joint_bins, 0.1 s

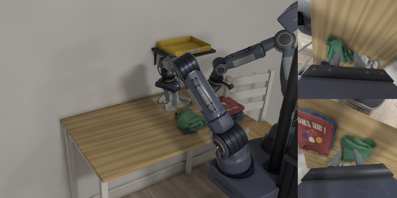R joints -14 32 22 102 -43 57 33, 454 -36 151, 20 0 -98, -41 91 -9, 40. L joints -2 38 10 77 -18 68 -58, 548 147 161, 0 -17 -99, 97 25 -4, 40. Torso joints 436. Base. Camera -709 1064 985, 75 -47 -47, -52 -85 2

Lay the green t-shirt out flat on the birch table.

134 134 130 118 130 127 114 93 128 123 129 141 124 121 122 84 128 128 128 128
